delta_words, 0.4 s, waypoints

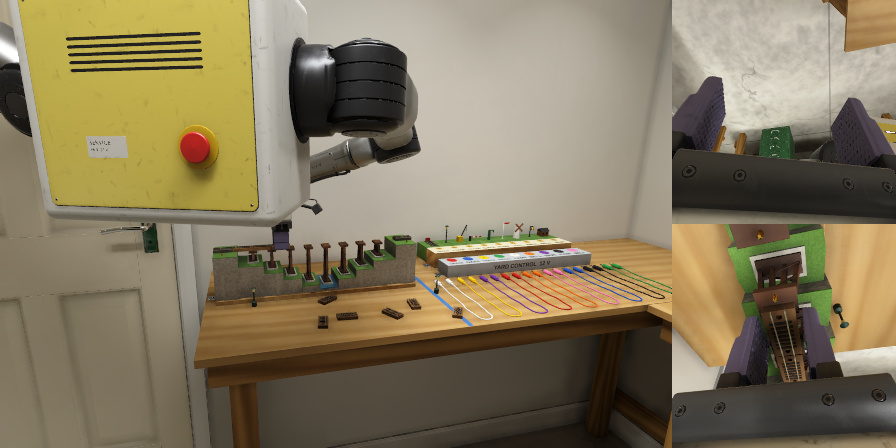R -150 303 1036, 0 100 0, 23 0 -97, 32. L -555 -158 906, 0 100 0, 99 0 -16, 94. Base. Camera 444, 0 24 97, 100 0 0

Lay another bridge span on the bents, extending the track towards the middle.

R up 13 near 1 tipaway 0 open 7 L right 0 B500500500
